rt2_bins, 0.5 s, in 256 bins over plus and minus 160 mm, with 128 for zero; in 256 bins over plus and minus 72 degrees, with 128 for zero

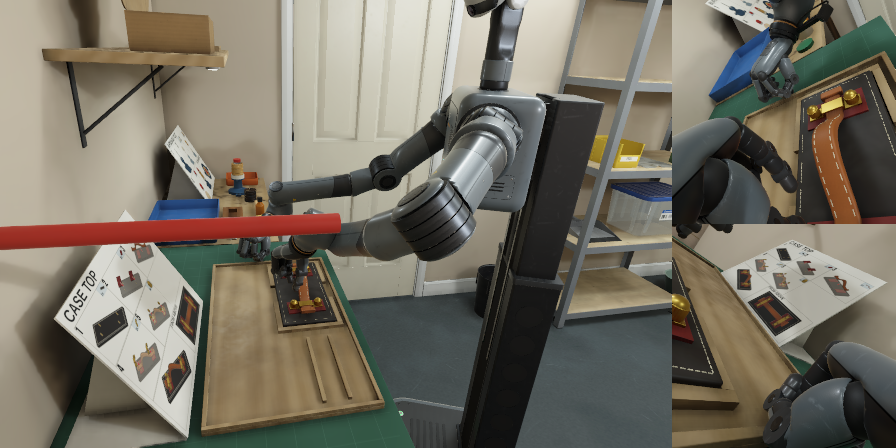R 651 -21 830, 13 40 -91, 29 86 42, 0, tips 35 62 81, 22 20 98, 6 44 75, -13 40 67. L 470 166 905, 4 -2 -100, -77 64 -4, 9, tips 17 -28 123, 25 -64 125, 6 -43 75, -13 -40 66. Base. Camera 218 1036 1440, 15 -91 -38, -98 -19 5

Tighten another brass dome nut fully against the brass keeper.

0 128 128 128 128 128 128 251 128 128 128 128 128 128 128 128 128 128 128 128 121 144 107 128 127 129 230 128 128 128 128 128 128 128 128 128 128 128 128 128 128 128
